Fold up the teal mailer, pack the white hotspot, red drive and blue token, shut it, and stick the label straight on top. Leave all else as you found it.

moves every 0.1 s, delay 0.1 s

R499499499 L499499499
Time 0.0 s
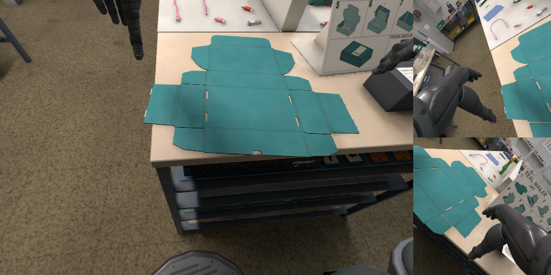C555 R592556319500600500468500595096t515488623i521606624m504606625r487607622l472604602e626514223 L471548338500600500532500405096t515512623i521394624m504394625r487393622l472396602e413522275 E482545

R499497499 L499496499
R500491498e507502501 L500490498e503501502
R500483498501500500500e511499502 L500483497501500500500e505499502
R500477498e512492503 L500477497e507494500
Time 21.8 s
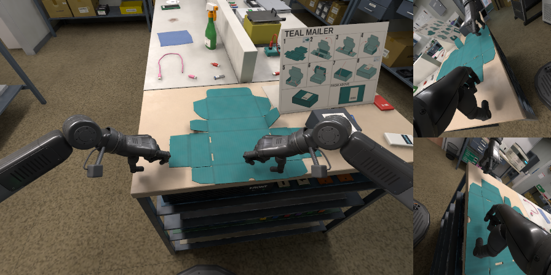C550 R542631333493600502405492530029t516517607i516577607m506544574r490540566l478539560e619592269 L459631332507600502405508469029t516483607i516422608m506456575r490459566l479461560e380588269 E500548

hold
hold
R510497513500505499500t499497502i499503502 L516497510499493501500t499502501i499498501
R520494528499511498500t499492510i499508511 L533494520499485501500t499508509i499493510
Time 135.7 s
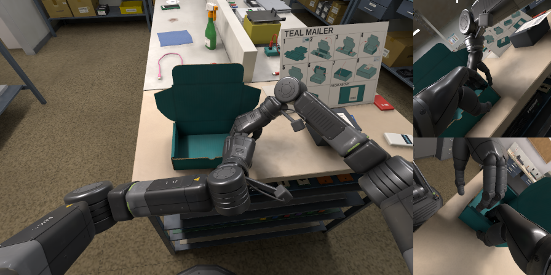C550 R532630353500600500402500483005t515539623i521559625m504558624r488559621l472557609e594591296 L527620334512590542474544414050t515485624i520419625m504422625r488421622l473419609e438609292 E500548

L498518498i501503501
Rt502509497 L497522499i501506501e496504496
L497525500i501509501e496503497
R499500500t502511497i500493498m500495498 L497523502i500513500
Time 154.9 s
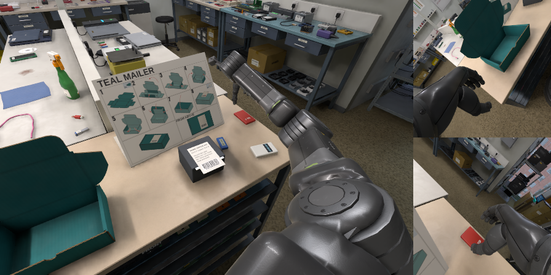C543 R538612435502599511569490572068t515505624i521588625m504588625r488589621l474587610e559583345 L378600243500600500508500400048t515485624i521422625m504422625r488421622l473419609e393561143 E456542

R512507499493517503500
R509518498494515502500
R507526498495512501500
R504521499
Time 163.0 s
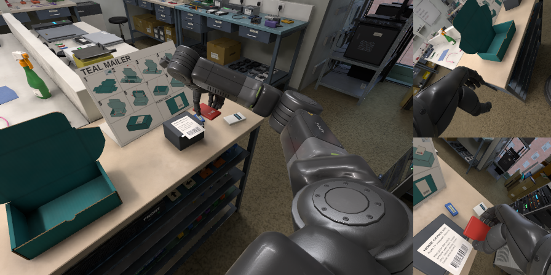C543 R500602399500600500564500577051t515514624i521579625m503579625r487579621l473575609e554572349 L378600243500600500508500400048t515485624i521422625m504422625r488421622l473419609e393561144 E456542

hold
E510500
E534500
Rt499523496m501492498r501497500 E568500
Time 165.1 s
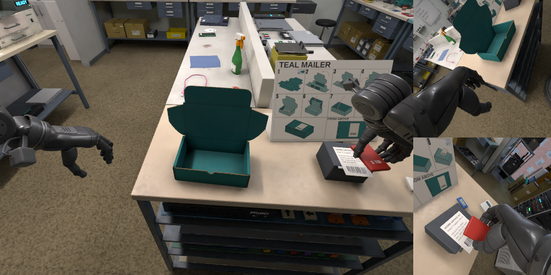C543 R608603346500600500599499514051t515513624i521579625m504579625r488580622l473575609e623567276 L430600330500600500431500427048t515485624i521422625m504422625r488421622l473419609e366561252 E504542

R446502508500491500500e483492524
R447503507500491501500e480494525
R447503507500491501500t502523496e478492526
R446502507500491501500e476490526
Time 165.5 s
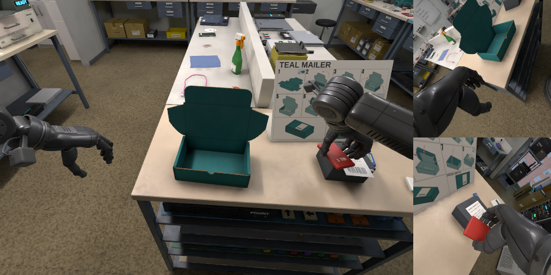C543 R586605349500600501597500526051t515513624i521579625m504579625r488580622l473575609e616564286 L430600330500600500431500427048t515485624i521422625m504422625r488421622l473419609e366561252 E504542

R446502508500491500500e473484527
R446502508500491500500e470478527
R448502508500491500500e469473525
R447502507500491501500e464472525
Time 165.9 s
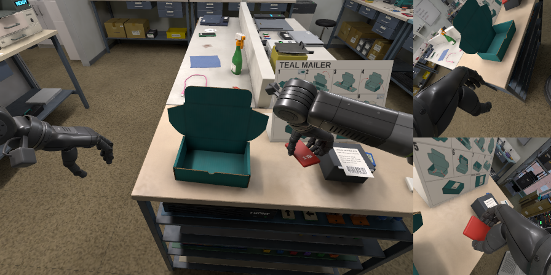C543 R564607352501600500592499538051t516513624i521579625m504579625r488579622l473575609e604556296 L430600330500600500431500427048t515485624i521422625m504422625r488421622l473419609e366561252 E504542

R447502507500492501500e461472523
R448502507500492501500e460478520
R448501507500491500500e459488518
R448502507500491500500e459498516
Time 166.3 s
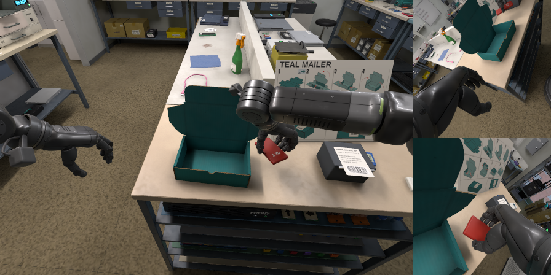C543 R542607356500600500587500549051t516513624i521579625m504579625r488579622l473575609e588547305 L430600330500600500431500427048t515485624i521422625m504422625r488421622l473419609e366561252 E504542

R447503507500491500500e459504514
R448502507500491501500e458505512
R448502507500491501500e455503510
R447501507501491501500
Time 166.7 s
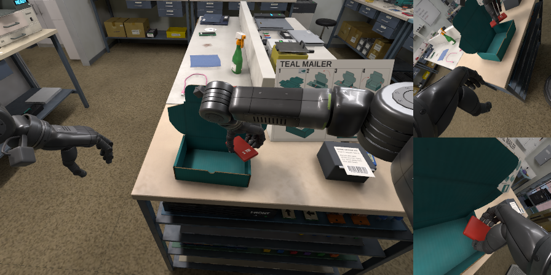C544 R521609359500600500580500559051t516513624i521579625m504579625r488579622l473575609e571548310 L430600330500600500431500427048t515485624i521422625m504422625r488421622l473419609e366561252 E504542

R448505506501491500500
R456514505500493500500e459519503
R466522504500495500500e470529500
R483518502500497501500e483524500
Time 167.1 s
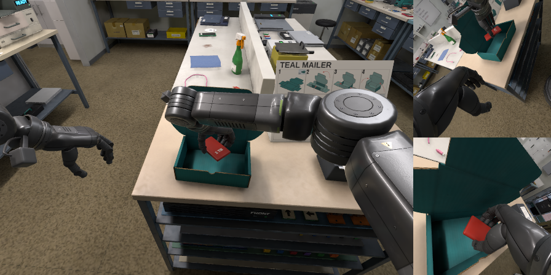C544 R502614361501600499574500567051t516513624i521579625m504579625r488579622l473575609e555555311 L430600330500600500431500427048t515485624i521422625m504422625r488421622l473419609e367561252 E504542

hold
hold
R501498498501500500500
R500499499
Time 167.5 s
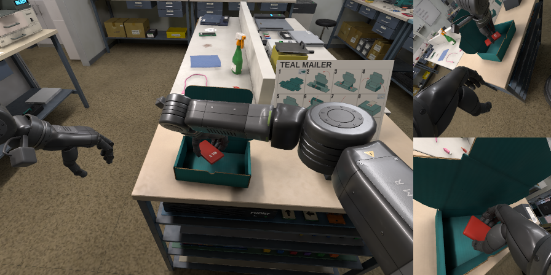C544 R500616361500600500573500568051t516513624i521579625m504579625r488579622l473575609e553558311 L430600330500600500431500427048t515485624i521422625m504422625r488421622l473419609e366561252 E504542

R500499499
R501507499
R502520499e498519499
R503531499e497528498
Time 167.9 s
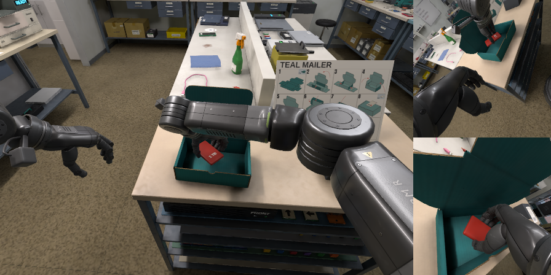C543 R501620362500600500573500568051t516513624i521579625m504579625r488579622l473575609e553560311 L430600330500600500431500427048t515485624i521422625m504422625r488421622l473419609e366561252 E504542

R502534499500501500500e497529496
R501528499e497526495
R501522498e497522496
R501513499
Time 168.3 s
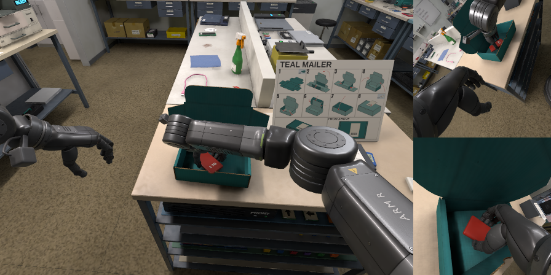C544 R501632361500600500574500567051t516513624i521579625m504579625r488579622l473575609e552571309 L430600330500600500431500427048t515485624i521422625m504422625r488421622l473419609e366561252 E504542

R501505499
hold
hold
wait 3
R502499499
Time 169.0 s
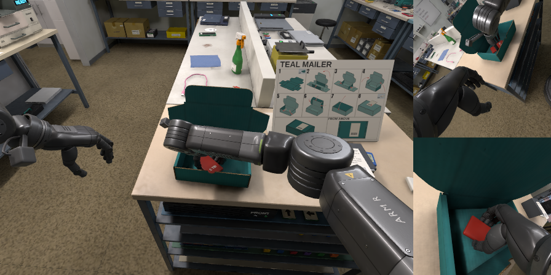C544 R501634361501600500574500567051t516513624i521579625m504579625r488579622l473575609e552572309 L430600330500600500431500427048t515485624i521422625m504422625r488421622l473419609e366561252 E504542

hold
Rt499523496r500497500
hold
hold
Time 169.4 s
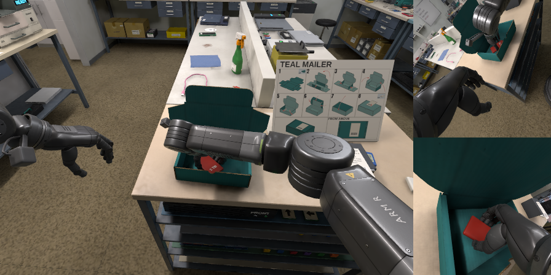C544 R501634361501600500574500567051t515513624i521579625m504579625r488579622l473575609e552572309 L430600330500600500431500427048t515485624i521422625m504422625r488421622l473419609e366561252 E504542

Rt500512499i500494499m500496499r500498500
Rt501500500i500500501m500499500r500500499
Rt501499500i500501500m500501500r500501500l500501500
Rt500499500i500502500m500502500r500502500l500502500
Rt500499500i500503500m500503500r500503500l500503500
Rt500498500i500503500m500503500r500503500l500504500
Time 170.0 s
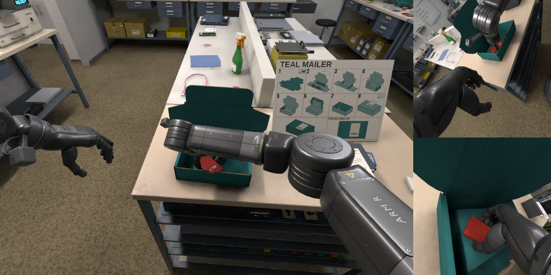C544 R501633361501600500574500567056t516510624i521581626m504582625r488582622l473578609e552572309 L430600330500600500431500427048t515485624i521422625m504422625r488421622l473419609e366561252 E504542

Rt500497500i500505500m500505500r500504500l500507500
Rt499498500m500503500l500508500
hold
Rt499500500i500500499l500504500
R501494499i500499500
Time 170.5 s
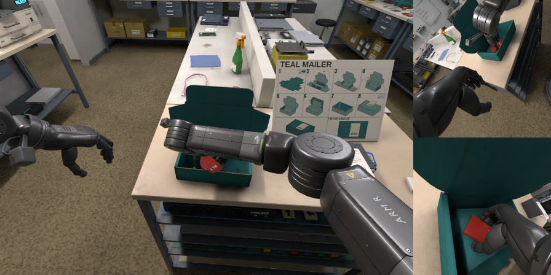C544 R501634361501600500574500567062t515508624i521586625m504585625r488585622l472586609e552572309 L430600330500600500431500427048t515485624i521422625m504422625r488421622l473419609e366561252 E504542

R501485499
R501473499
R501464499
R501459499
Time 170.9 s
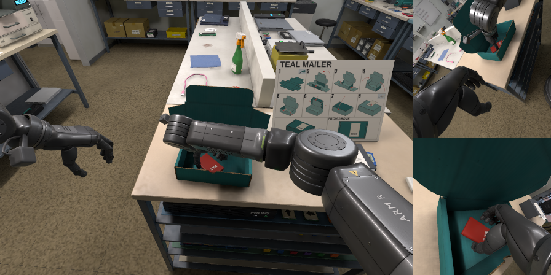C544 R501627361500600500574500567062t515508624i521585625m504585625r488585622l472588609e554568310 L430600330500600500431500427048t515485624i521422625m504422625r488421622l473419609e366561252 E504542

R501457499
R501466499e500480502
R501482499
hold
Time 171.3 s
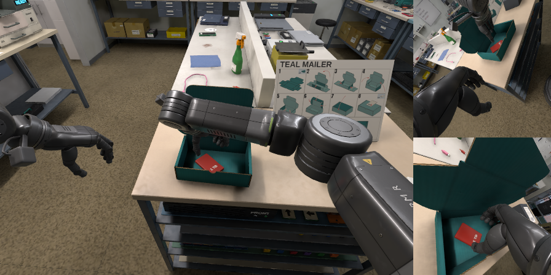C544 R501612361500600500574500567062t515508624i521585625m504585625r488585622l472588609e554561311 L430600330500600500431500427048t515485624i521422625m504422625r488421622l473419609e366561252 E504542

hold
R501499499
E498500
E482500
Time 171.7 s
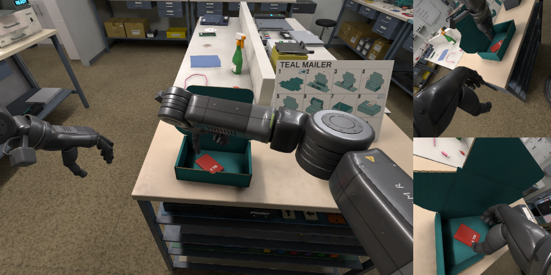C544 R501612361500600500574500568062t515508624i521585625m504585625r488585622l472588609e554561311 L430600330500600500432500427048t515485624i521422625m504422625r488421622l473419609e366561252 E504542

E454500
E419500
E390500
E374500
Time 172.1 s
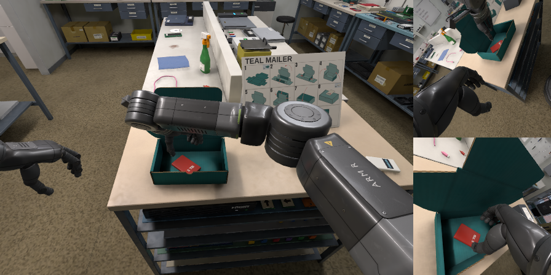C543 R466612357500600500553500585062t515508624i521585625m504585625r488585622l472588609e531561322 L406600308500600500453500412048t515485624i521422625m504422625r488421622l473419609e365561216 E489542

E375500
E393500
E426500
hold
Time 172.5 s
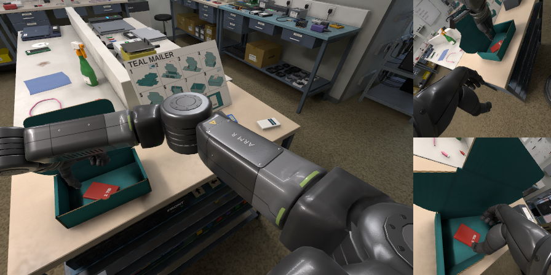C543 R409612324500600500506500600062t515508624i521585625m504585625r488585622l472588609e483561325 L380600253500600500501500400048t515485624i521422625m504422625r488421622l473419609e388561152 E460542

hold
hold
hold
hold
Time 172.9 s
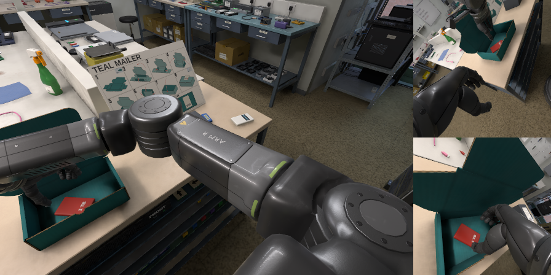C543 R406612321500600500503500600062t515508624i521585625m504585625r488585622l472588609e479561324 L379600248500600500504500400048t515485624i521422625m504422625r488421622l473419609e390561148 E458542

hold
R505499502i500501500m500501500r500501500
R519499514500498500500t500496500i500505500m500504500r500505500l500503499
R536499527500496500500
R547499536500495501500
R548499537499495501500i500501500e549497536
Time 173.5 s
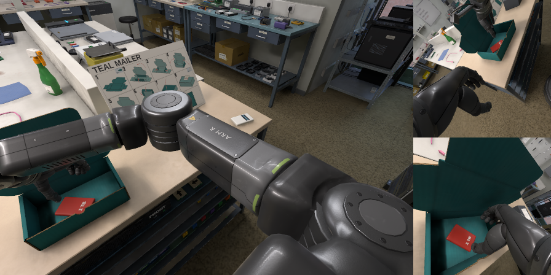C543 R415612328500600501499499600069t515505624i521589626m504588625r488589622l472590608e492562335 L379600248500600500504500400048t515485624i521422625m504422625r488421622l473419609e391561149 E458542

R547499537499495500500m500501500e550495531
R545498535500495499500e551496526
R546499535500495500500e552496522
R547500535500495500500
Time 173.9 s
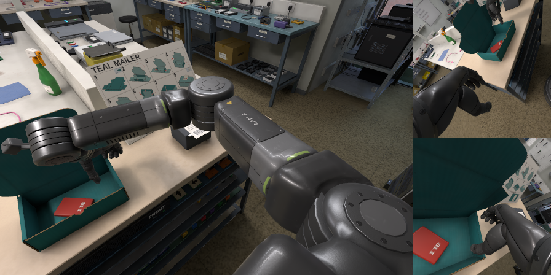C543 R435612345500600500491500600070t515504624i521590626m504589625r488590622l472591608e512560346 L379600248500600500504500400048t515485624i521422625m504422625r488421622l473419609e390561148 E458542

R547499536500495500500
R547499536500495500500
R546499536500495500500
R545500535500495500500e555495502
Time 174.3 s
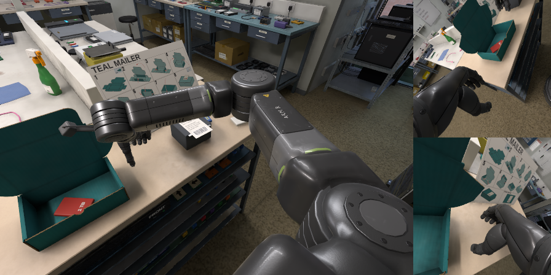C543 R453612359500600500484500599070t515504624i521590626m504589625r488590622l472591608e535560351 L379600248500600500504500400048t515485624i521422625m504422625r488421622l473419609e390561148 E458542

R546499535500495500500
R546499535500495500500
R547499536500495500500
R545500536500495500500
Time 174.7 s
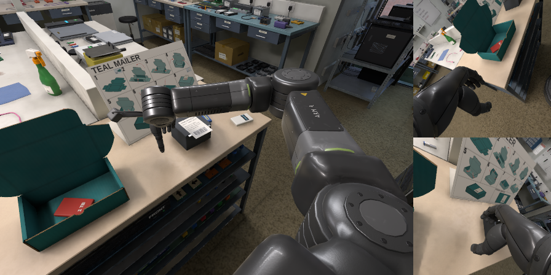C543 R469612372500600500478500597070t515504624i521590626m504589625r488590622l472591608e557559349 L378600248500600500504500400048t515485624i521422625m504422625r488421622l473419609e390561148 E458542

R546499536500495500500
R545499536500495500500
R545499536500495500500e537493485
R546500536501495500500
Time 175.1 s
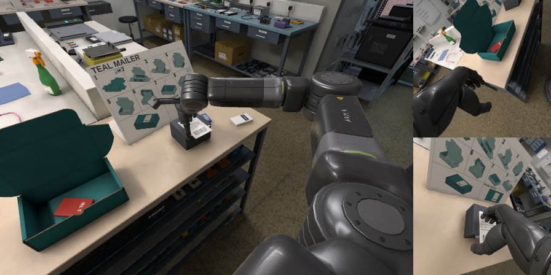C543 R487612387500600500471500596070t515504624i521590626m504589625r488590622l472591608e574558344 L378600248500600500504500400048t515485624i521422625m504422625r488421622l473419609e390561148 E458542

R546499536501495500500
R545499535500495500500
R545499536500495500500
R545500536500495500500
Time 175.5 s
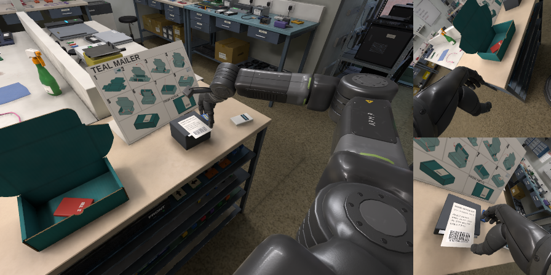C543 R505612401500600500464500593070t515504624i521590626m504589625r488590622l472591608e584557338 L378600248500600500504500400048t515485624i521422625m504422625r488421622l473419609e390561148 E458542

R545500536501495500500
R545499535501495500500
R546499535500495499500
R543503534500495499500
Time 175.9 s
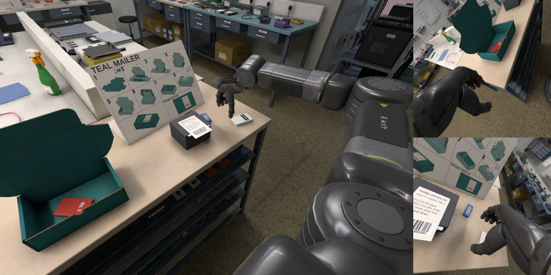C543 R524612416499600500457500591070t515504624i521590626m504589625r488590622l472591608e587557336 L378600248500600500504500400048t515485624i521422625m504422625r488421622l473419609e390561148 E458542

R534516528501496500500
R523529519501497500500
R512524509
hold
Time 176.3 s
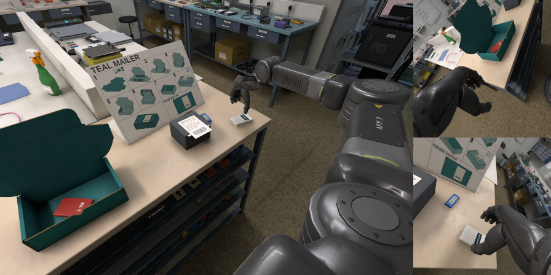C543 R537620426500600500453500588070t515504624i521590626m504589625r488590622l472591608e584559338 L378600248500600500504500400048t515485624i521422625m504422625r488421622l473419609e389561148 E458542

R500499500
R499498499
hold
hold
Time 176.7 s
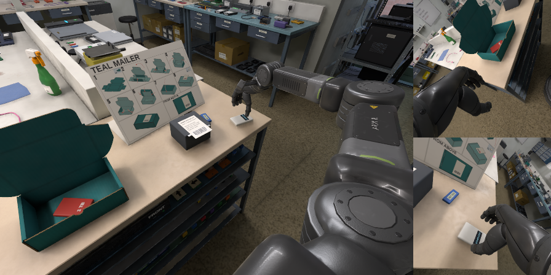C543 R537621427500600500453500588070t515504624i521590626m504589625r488590622l472591608e584559338 L378600248500600500504500400048t515485624i521422625m504422625r488421622l473419609e389561148 E458542

hold
R498499499
R497499499
hold
hold
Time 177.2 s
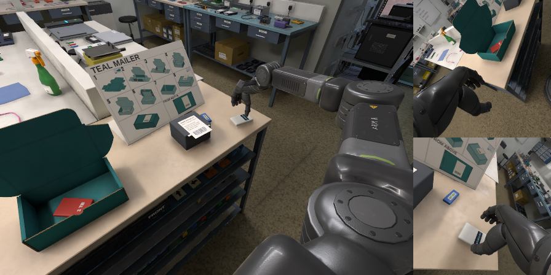C543 R536621426500600500453500588070t515504624i521590626m504589625r488590622l472591608e584559338 L378600248500600500504500400048t515485624i521422625m504422625r488421622l473419609e389561148 E458542

hold
R502511500500503500500t500499500r500501500
R503522500500505500500
R503526499500505500500e497502502
R502522499500503500500
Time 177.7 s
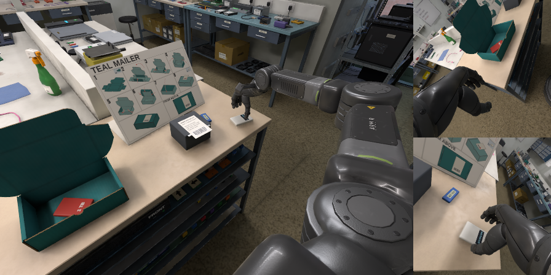C543 R537627427500600500457500590071t515504624i521590626m504589625r488590622l472591608e583560338 L378600248500600500504500400048t515485624i521422625m504422625r488421622l473419609e389561148 E458542

R501518500500502500500
R500517499
R499509499
hold
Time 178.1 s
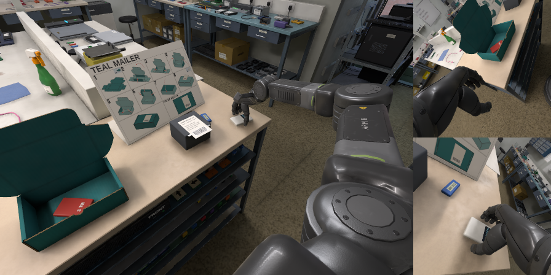C543 R538634426500600500459500591071t515504624i521590626m504589625r488591622l472591608e582562339 L378600248500600500504500400048t515485624i521422625m504422625r488421622l473419609e389561148 E458542

Rm500501500
R500500500
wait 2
Rt500505500i500496500m500495501r500496500l500492501
Rm500495500
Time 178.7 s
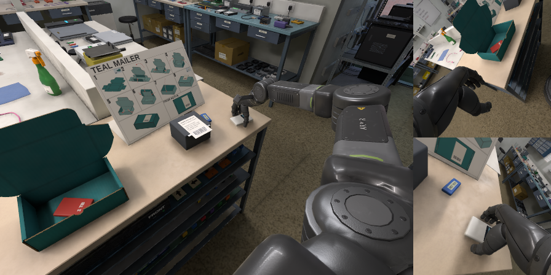C543 R538635427500600500459500591071t515504624i521590626m504589625r488591622l472590608e582562339 L378600248500600500504500400048t515485624i521422625m504422625r488421622l473419609e390561148 E458542

Rt500505500i500496500r500496500l500493501
Rt500505500i500496500m500495500r500495500l500495500
Ri500496500m500495500l500495500
Rt500505500i500495500m500495500r500495500
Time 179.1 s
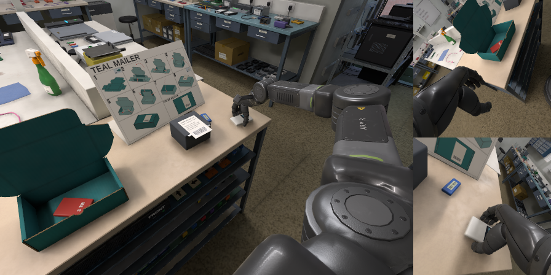C543 R538635427500600500459500591060t515509624i521585625m504584625r488585622l472581609e582562339 L378600248500600500504500400048t515485624i521422625m504422625r488421622l473419609e390561148 E458542

Rt500504500i500495500m500495500r500495500l500495500
Rt500504500i500495500m500495500r500495500l500495500
Rt500499500i500495500m500501500r500495500l500495500
Ri500495500m500501500r500501500l500495500
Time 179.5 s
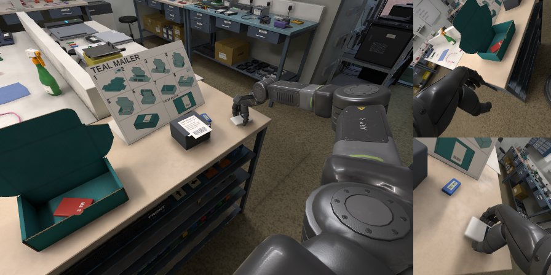C543 R538635427500600500459500591054t515511624i521580626m504580625r488580622l472575609e582562339 L378600248500600500504500400048t515485624i521422625m504422625r488421622l473419609e390561148 E458542

Ri500495500l500495500
Rt500501500i500495500l500495500
Rt500506500i500498500m500499500r500499500l500505500
Rt501514499i500494499m500497500
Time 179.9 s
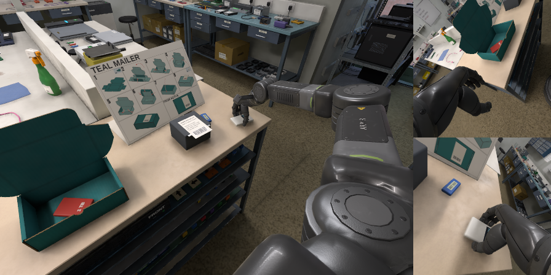C543 R538635427500600500459500591055t515509624i521578626m504581625r488581622l472569609e582562339 L378600248500600500504500400048t515485624i521422625m504422625r488421622l473419609e390561148 E458542

Rt501522497i500490498m500495499r500497499
Rt501523497i500488498m500495499r500497499
Rt501523497i500485498m500493499r500496499l500499500
Rm500493499
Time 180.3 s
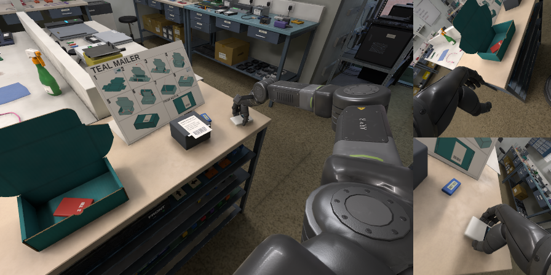C543 R538635427500600500459500591051t516513624i521579625m504580625r487580621l472576609e582562339 L378600248500600500504500400048t515485624i521422625m504422625r488421622l473419609e390561148 E458542

Rt501522496
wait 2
E508500
E531500
E565500
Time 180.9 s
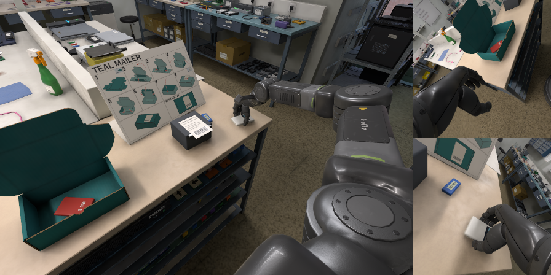C543 R544635425500600500462500593051t516513624i521578626m504579625r487580621l472574609e585562336 L379600252500600500501500400048t515485624i521422625m504422625r488421622l473419609e387561151 E460542

E598500
E621500
E627500
E616500
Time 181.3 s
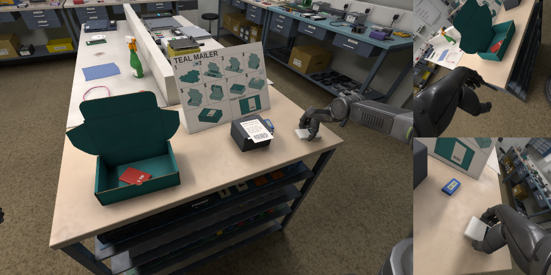C543 R625635387500600500506500600051t516513624i521578626m504579625r487580621l472574609e624562289 L401600302500600500458500409048t515485624i521422625m504422625r488421622l473419609e365561208 E486542

E587500
hold
hold
hold
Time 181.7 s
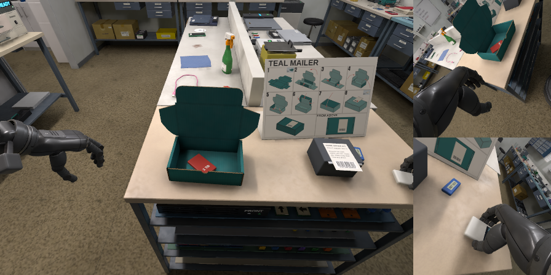C543 R666635344500600500535500594051t516513624i521578626m504579625r487580621l472574609e636562251 L427600328500600500433500426048t515485624i521422625m504422625r488421622l473419609e365561249 E503542

hold
Rt500523496
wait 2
R499487500
R499473500
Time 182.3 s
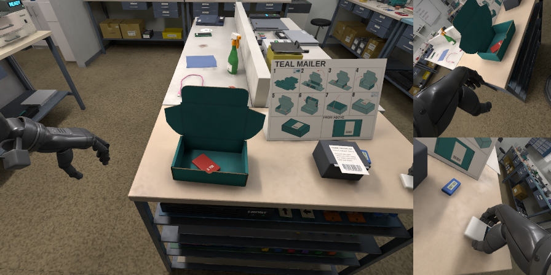C543 R667634343500600500535500594051t516513624i521578626m504579625r487580621l472574609e636561249 L428600329500600500433500426048t515485624i521422625m504422625r488421622l473419609e365561250 E503542

R499455501
R495448501
R482450502500501500500
R466460504500502500500
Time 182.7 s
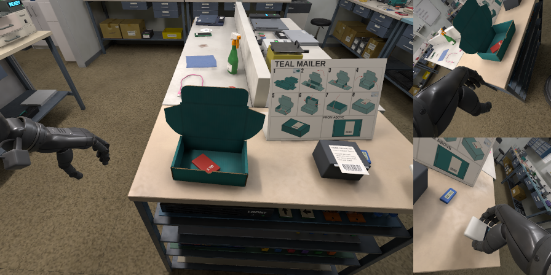C543 R665617343500600500535500594051t516513624i521578626m504579625r487580621l472574609e637557245 L428600329500600500433500426048t515485624i521422625m504422625r488421622l473419609e365561250 E503542

R453477506500504500500
R446490507500504500500
R442497508500504500500
R441499508500504500500
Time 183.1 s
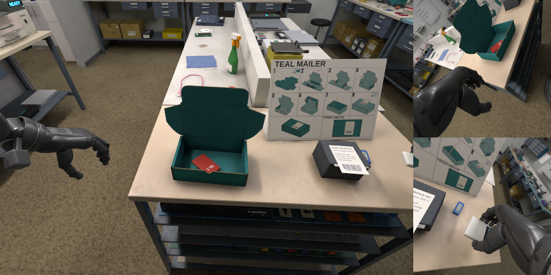C543 R647609345500600500540499592051t516513624i521578626m504579625r487580621l472574609e638556244 L428600329500600500433500426048t515485624i521422625m504422625r488421622l473419609e365561250 E503542

R441499508500505501500e497499517
R442499507499505501500e496497520
R441498507499504500500
R442499507500504500500t499523496r501497500
